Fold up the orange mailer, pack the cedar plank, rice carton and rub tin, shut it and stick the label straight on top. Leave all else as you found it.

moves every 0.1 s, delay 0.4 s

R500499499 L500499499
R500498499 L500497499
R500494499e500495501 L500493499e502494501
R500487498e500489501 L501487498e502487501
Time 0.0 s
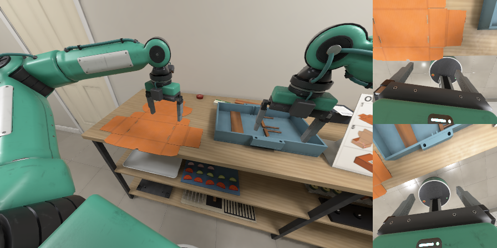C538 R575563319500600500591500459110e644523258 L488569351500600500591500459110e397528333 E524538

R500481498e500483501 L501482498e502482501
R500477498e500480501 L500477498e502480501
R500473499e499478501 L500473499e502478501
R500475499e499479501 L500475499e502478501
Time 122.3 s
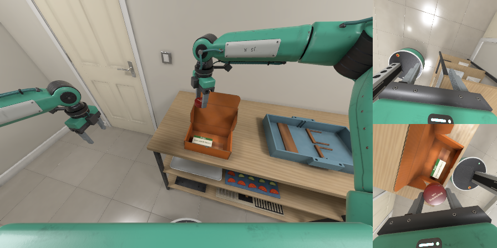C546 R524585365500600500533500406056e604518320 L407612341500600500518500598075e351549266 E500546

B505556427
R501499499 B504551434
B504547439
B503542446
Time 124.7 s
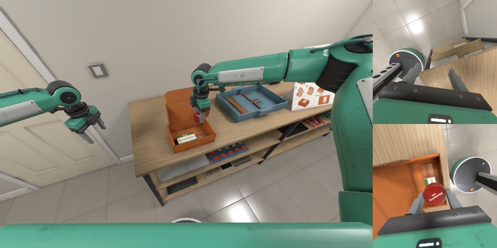C546 R523611365500600500534500406056e602530324 L407612341500600500518500598075e351549265 E500546

hold
hold
hold
hold
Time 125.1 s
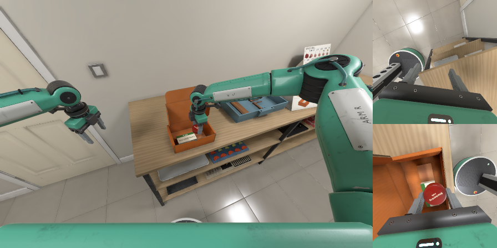C546 R522631365500600500534500406056e600539328 L407612340500600500518500598075e351548265 E500546

R508507514
R514515528
R515526526
R512534517
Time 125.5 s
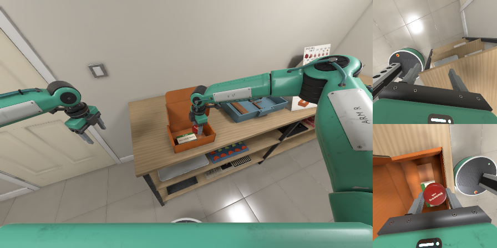C546 R522630365500600500534500406056e600539328 L407612341500600500518500598075e351549265 E500546

R507539507
R503540501
R501531498
R501519498
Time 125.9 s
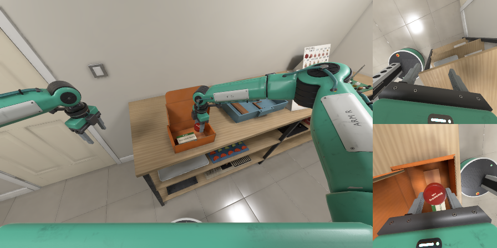C546 R526639375500600499534499406056e599548329 L407612341500600500518500598075e351549265 E500546

R501508499
hold
hold
hold
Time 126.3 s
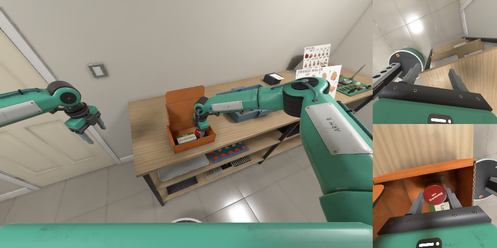C546 R528654376500600500534500406056e597556331 L407612340500600500518500598075e351549265 E500546

R500500499500500500519 L516485514500516500500
L532470528500532500500
L542463535501540500500
R502496500 L543464533501540500500e528477545
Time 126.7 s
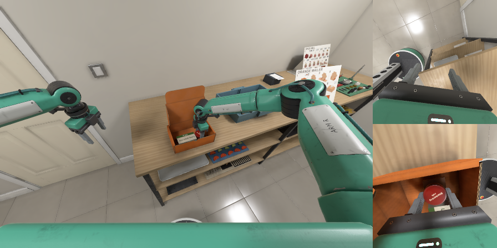C546 R528655376500600500534500406056e597557331 L407612341500600500518500598075e351549265 E500546

R501477499e501485499 L542465530501539500500
R500457497 L543464530501539500500
R497449494 L545467528501539500500
R494453489 L548470528500539499500
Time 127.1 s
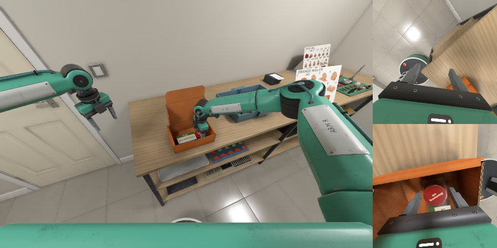C546 R528655376500600499534499406075e597557330 L420601352500600500559500581075e357543277 E500546

R490462478 L549472527500539499500
R488473468500497499500 L549475526500539500500e543490536
R499485477502485496500 L550479524501539500500e546490534
R512493493504472493500 L552481523501540500500e549493533
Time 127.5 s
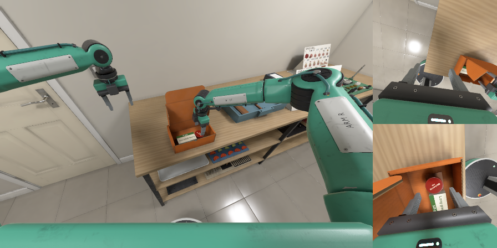C546 R526636374500600500534500406075e600545329 L441585366501600500596499529075e374533299 E500546

R520498502505466492500 L554486522501540500500e550497531
R520499504505465493500 L555491522500539500500e552500528
R520498504506465494500 L555496520500539500500e554503526
R520498503508465494500 L556501518501539499500e556506524
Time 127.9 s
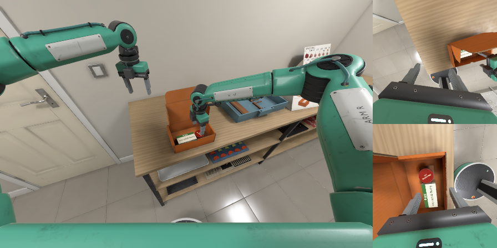C546 R525629366505600504553501415075e601538327 L462576377501600499596499471075e393529313 E500546

R519498503509465495500e518493491 L557507516501539499500e558510521
R518498503509465497500e522495489 L553511514501536500500e556513518
R519498504510465498500 L533508509501522500500e537510511
R520498503510465499500 L512504503501508500500e515505504
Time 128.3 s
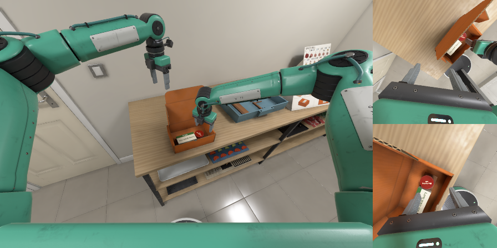C546 R534628368509598518588500453075e606535324 L486574386501600498564498423075e415529324 E500546

R518498502510465500500
R516497502509467501500e537511479
R510498501506479501500e526513486
L499499499
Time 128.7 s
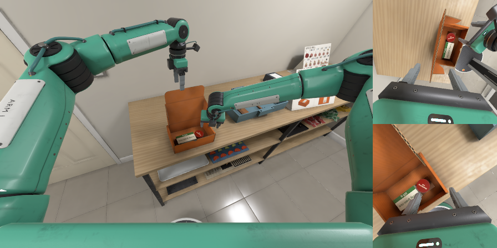C546 R540628369501595532600500497075e614533320 L500578390500600498535498406075e429532328 E500546

hold
hold
R499499499500500500500
hold
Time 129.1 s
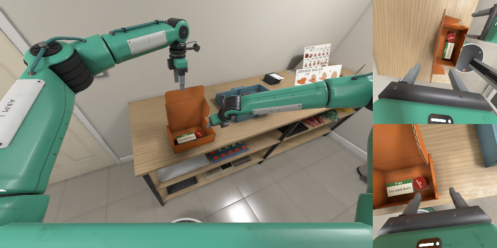C546 R546628371485590540594500535075e629537312 L500578390500600499534499406075e429532329 E500546

hold
L499498498
hold
hold
